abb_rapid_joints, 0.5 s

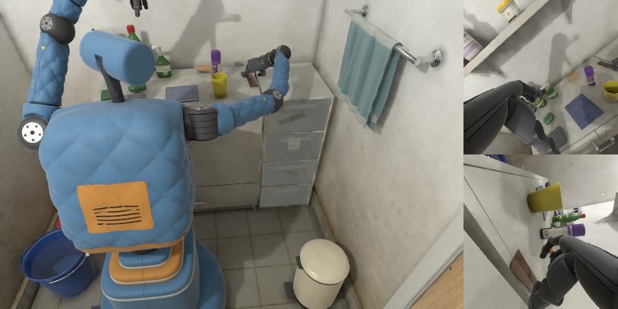R joints 88 57 -41 52 -70 80 68, 715 -498 843, 64 5 -77, 3 100 9, 29, tips 17 15 108, 27 78 109, 6 44 75, -13 40 67. L joints 160 -9 -76 40 -87 110 -128, 526 -49 1215, -5 0 -100, -100 0 5, 96, tips 17 13 122, 29 -106 123, 6 -107 125, -18 -107 121. Torso joints 128. Camera -639 -290 1501, 75 -5 -66, -8 -100 -2
T_ROB_R: MoveAbsJ [88.2,57.3,-40.8,51.9,-69.8,80.0,68.4], vmax, fine, tool0;
T_ROB_R: g_MoveTo 29.5;
T_ROB_R: Set_thumb [17.2,15.1,107.9];
T_ROB_R: Set_index [26.8,78.1,109.4];
T_ROB_R: Set_middle [5.6,44.1,75.2];
T_ROB_R: Set_ring [-13.1,40.2,66.8];
T_ROB_L: MoveAbsJ [160.3,-9.0,-75.6,40.2,-86.9,110.5,-127.8], vmax, fine, tool0;
T_ROB_L: g_MoveTo 96.0;
T_ROB_L: Set_thumb [16.9,12.6,122.0];
T_ROB_L: Set_index [29.1,-106.0,123.5];
T_ROB_L: Set_middle [5.6,-106.9,124.6];
T_ROB_L: Set_ring [-18.0,-107.0,121.0];
Set_torso [127.9];

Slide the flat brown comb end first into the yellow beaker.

T_ROB_R: MoveAbsJ [83.1,57.6,-40.3,52.8,-68.3,76.5,66.1], vmax, fine, tool0;
T_ROB_R: g_MoveTo 29.6;
T_ROB_R: Set_thumb [17.3,14.9,108.5];
T_ROB_R: Set_index [26.7,78.2,109.3];
T_ROB_R: Set_middle [5.6,44.1,75.5];
T_ROB_R: Set_ring [-13.1,40.2,67.1];
